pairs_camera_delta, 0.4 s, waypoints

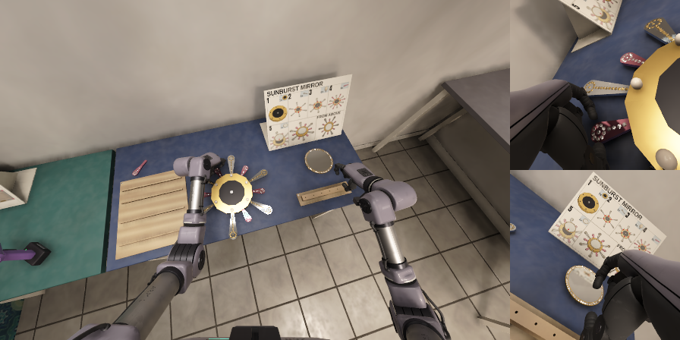R 350 38 697, -4 29 96, -25 -93 27, 20, tips 16 22 108, 23 71 109, 5 43 74, -11 40 66, -27 38 60. L -193 -2 859, -3 41 91, -59 73 -34, 21, tips 16 -21 109, 23 -70 110, 5 -44 68, -11 -41 61, -27 -38 55. Base. Head 0 66. Camera 786, 0 -41 -91

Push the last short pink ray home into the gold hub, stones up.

R: grip=-1 thumb thumb_x=+0 thumb_y=+0 thumb_z=+1 index index_x=+0 index_y=+0 index_z=+0 middle middle_x=+0 middle_y=+0 middle_z=+0 ring ring_x=+0 ring_y=+1 ring_z=-1 little little_x=+0 little_y=+0 little_z=+0 | L: position x=+0 y=-2 z=-5 grip=-1 thumb thumb_x=+0 thumb_y=-1 thumb_z=+0 index index_x=+0 index_y=-1 index_z=+0 middle middle_x=+0 middle_y=+1 middle_z=+6 ring ring_x=+0 ring_y=+0 ring_z=+5 little little_x=+0 little_y=+0 little_z=+4 | base forward=+0 left=+0 turn_left=+0.0
